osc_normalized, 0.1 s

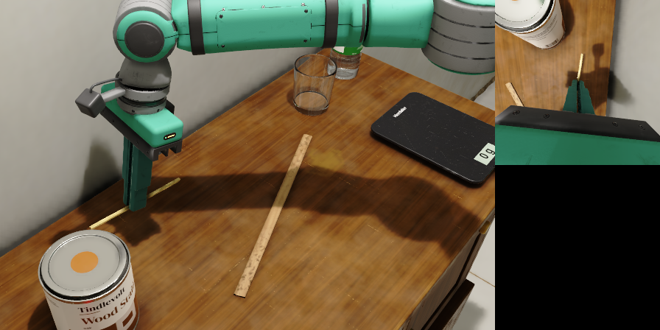R 304 -738 917, 17 -3 -98, -12 -99 1, 4. Camera 657 -231 1537, -57 -47 -67, -66 75 3

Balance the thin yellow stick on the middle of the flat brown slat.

[-0.063, 0.050, 0.011, -0.002, 0.003, -0.101, 1.00]
